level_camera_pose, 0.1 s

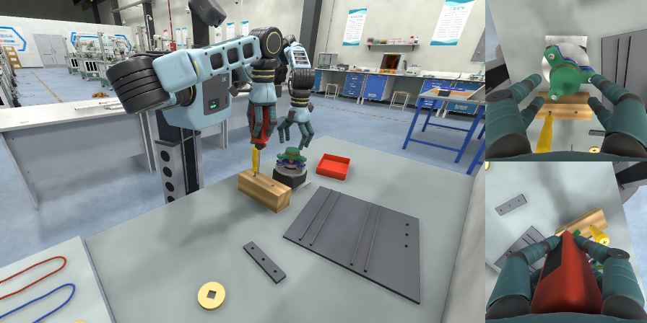R 55 200 605, 1 100 1, -24 -1 97, 16, tips 19 -15 129, 19 17 130, -19 19 131, -19 -17 130. L 197 294 764, 0 100 1, 69 1 -73, 65, tips 19 41 131, 19 -41 131, -19 -41 131, -19 41 131. Base. Camera 476, 1 44 90, 100 -2 0
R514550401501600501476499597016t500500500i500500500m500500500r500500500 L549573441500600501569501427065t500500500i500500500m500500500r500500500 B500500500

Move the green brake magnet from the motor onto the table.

R508554401500600501476499597001t499527484i500459471m501457470r501542470 L549574441500600500569500427066t500501500i500499500m500499500r500501500
